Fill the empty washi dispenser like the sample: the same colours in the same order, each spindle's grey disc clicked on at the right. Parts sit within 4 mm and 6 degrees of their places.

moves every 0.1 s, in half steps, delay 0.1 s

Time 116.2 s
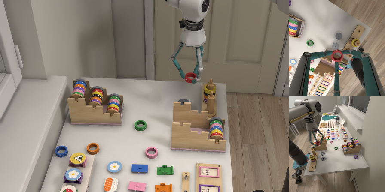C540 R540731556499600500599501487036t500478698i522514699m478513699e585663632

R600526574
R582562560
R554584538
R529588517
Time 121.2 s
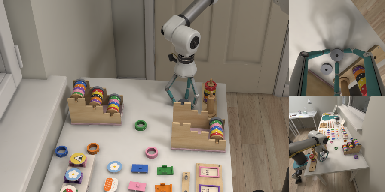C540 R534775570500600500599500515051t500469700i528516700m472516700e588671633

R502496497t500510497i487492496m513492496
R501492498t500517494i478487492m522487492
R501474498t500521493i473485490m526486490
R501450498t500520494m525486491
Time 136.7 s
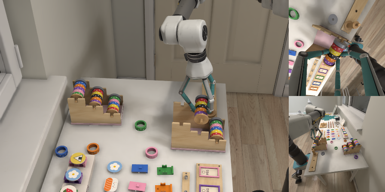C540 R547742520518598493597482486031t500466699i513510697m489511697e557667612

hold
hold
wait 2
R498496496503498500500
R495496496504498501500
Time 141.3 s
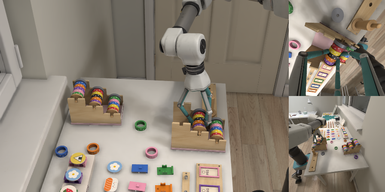C540 R546756521516598485598482489031t500466699i513510697m489511697e561673615

hold
hold
hold
hold
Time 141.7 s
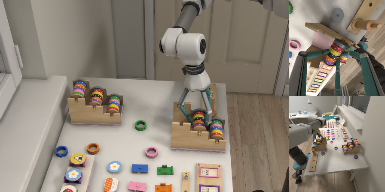C540 R546756521516598485598482489031t500466699i513510697m489511697e561673615

hold
hold
hold
hold
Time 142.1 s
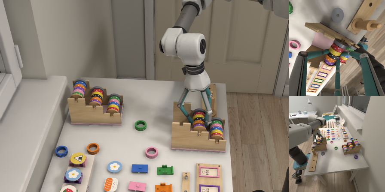C540 R546756521516598485598482489031t500466699i513510697m489511697e561673615

hold
hold
hold
hold
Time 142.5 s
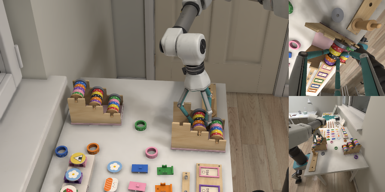C540 R546756521516598485598482489031t500466699i513510697m489511697e561673615

Rt500541485i490473492
hold
R503500500t500534489i489481493m510480493
R503502500t500513498i496492498m504492498
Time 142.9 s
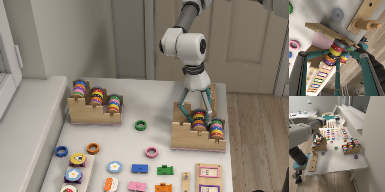C540 R546756521516598485598482489031t500467698i514510697m489511697e561673615

R502506501t500499501i500500499m499500500
Rt500498500i501500499m499500500
R503502500t500499500i502500500m498501500
R503498500t500499500i502500500m498501500
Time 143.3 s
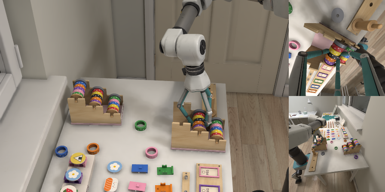C540 R546757521516598485598482489035t500464699i514512697m488512697e561673615

R503494500t500496500i507502501m493503501
R501478498t500488501i520509502m479509502
R498458499500496503500t500484500i525512502m475510502
R479430504504492505500t500488500i519509501m480508501
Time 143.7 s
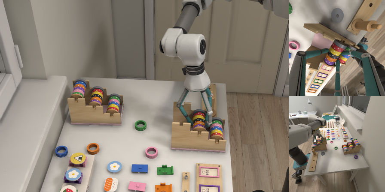C540 R546756521516598485598482489050t500458699i522515698m480516698e561673615

R459410511506488509500t500496500
R426410521507486510500t500502500i502501500
R404426530508486509500t500504500e488460493
R388450535508486509500t500505500
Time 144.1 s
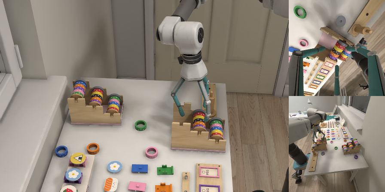C540 R542746522513598487599486493084t500447699i541524699m460523699e560668615

R378470538507488508500
R374486540507488508500
R373498541507490508500
R374514540507488510500
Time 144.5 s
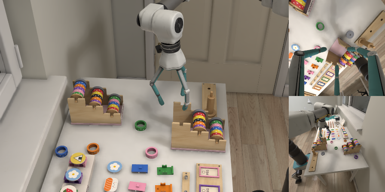C540 R521738529510599492600491501081t500453699i541524699m460523699e557664612

R380530539507488510500
R393556534509486512500
R413582529509484512500
R443606519507486510500e486530479
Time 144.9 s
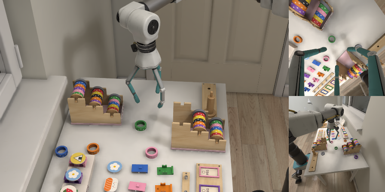C540 R500742536506600496600495508081t500453699i541524699m460523699e553665607

R468620509506490509500e492540484
R490614503
R498598499
R503572500
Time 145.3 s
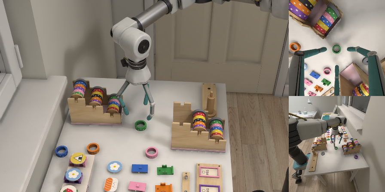C540 R492760539502600500599498514081t500453699i541524699m460523699e550671604

R504548498
R503526500
hold
hold
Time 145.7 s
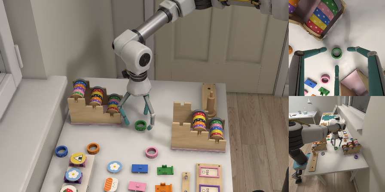C540 R492771539501600500599499514081t500453699i541524699m460523699e550675602

hold
hold
R502510497500500503500t500505500i496497500m504497500
R502522497t500511500i491494500m509495500
R502524497t500512500i490494500m510494500
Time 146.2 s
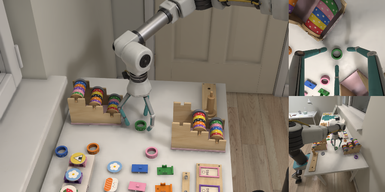C540 R492772539500600500599500514076t500455699i539523699m462522699e550675602

R501516498t500512500i490494500m510494500
Rt500512500i490494500m510494500
Rt500512500i490494500m510494500
Rt500501500i499500500m501500500
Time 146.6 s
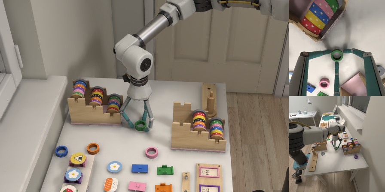C540 R492775539500600500599500514045t500472699i526515699m475515699e550677602

Rt500506498i493496498m507496498
R504494498t500513496i483490495m516491495
R503490500t500522494i473485491m526485491
R503472500t500520494m525485491
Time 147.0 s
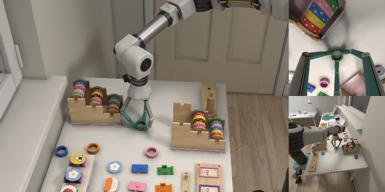C540 R492775539500600500599500514037t500476698i522513699m478513698e550677602

R501450498
R501414498i476485491
R504384498
R506364499
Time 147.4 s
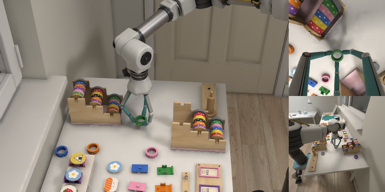C540 R492767539499600500599501514036t500477698i522513699m478513698e551674603

R516362499e508446519
R544378506e521450531
R580402514501502498500e541460552
R613436521501504498500e559474568
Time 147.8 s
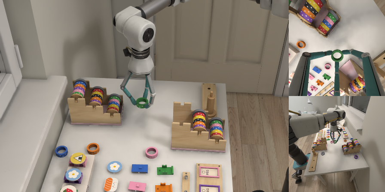C540 R495746540499600500599501514036t500477698i522513699m478513698e552666607

R632460525e570484573
R639476526498504499500
R641480527
R642482525500504497500
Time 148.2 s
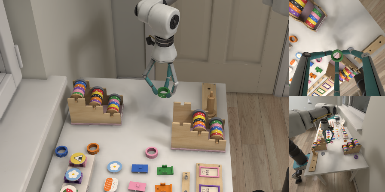C540 R516739544499600500599501512036t500477698i522513699m478513698e562662617

R642482525m526486491
R642484525501504498500
R639486526501504498500
R635498525501504498500
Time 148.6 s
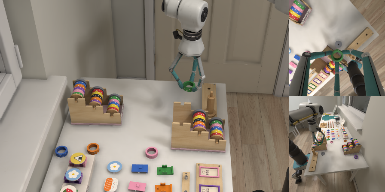C540 R538736548499600500599501510036t500477698i522513699m479513698e575661627

R624516522500504497500
R587542514
R550560508
R517560501
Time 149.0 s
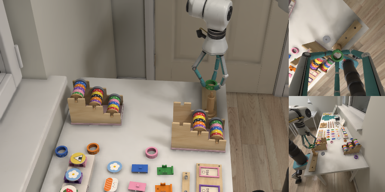C540 R557740552499600500600501508036t500477698i522513699m479513698e588662634

R504548498
R501526498
Rt500518495i474486491m525485491
R504502498
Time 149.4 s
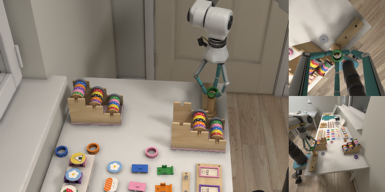C540 R558747552500600500600500508036t500477698i522513699m479513698e589664634

hold
hold
hold
R498508499
R496522499e500498497
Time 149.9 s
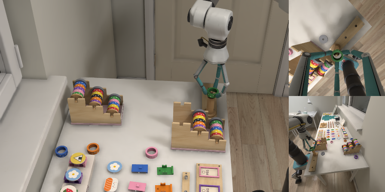C540 R558748552500600500600500508036t500477698i522513699m479513698e589664634

R494550498
R497572498
R500586497
R501588498
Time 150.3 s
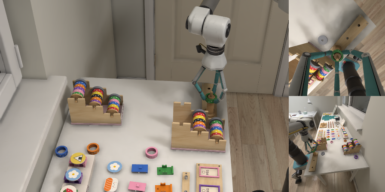C540 R557756552500600500600500508036t500477698i522513699m479513698e587665633

R501570498
R503550500
R503526500
hold
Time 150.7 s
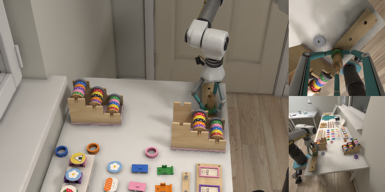C540 R557768552500600500600500508036t500477698i522513699m479513698e585668632

R501502498
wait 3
R502500497t500509498i487492496m513493496
R502504497t500501500i500500501m500500501
Rt500499500i501500500m499500500
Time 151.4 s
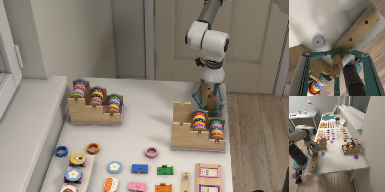C540 R557769552500600500600500508036t500477698i522513699m478513698e584669632

R501502498t500499500i501501500m499501500
R501498498t500498500i501501499m499501499
R501492498t500498500i502501500m498501500
R501474498t500490500i507504500m493504500
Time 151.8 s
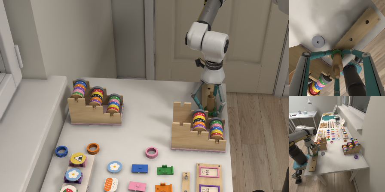C540 R557770552500600500600500508041t500475699i524515699m476514699e584669632

R504448498t500488500i509505500m491505500
R502414497t500490500i508504500m492504500
R502384497t500495501
R490368487m498501501
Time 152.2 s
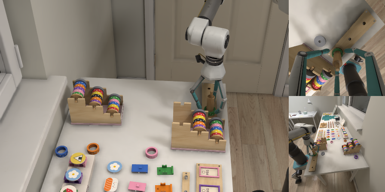C540 R557765552500600500600500508059t500464699i531519699m469518699e586667632

R477368475e485468496
R451390452e440474469
R425416433
R406450416
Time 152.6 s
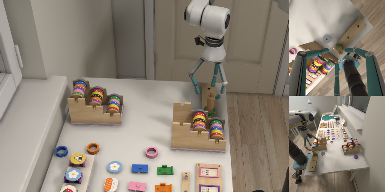C540 R553743549500600499600501508066t500461700i534520699m466520700e584662632

R398474407
R394494404502502501500
R393506403
R394512404e409506408
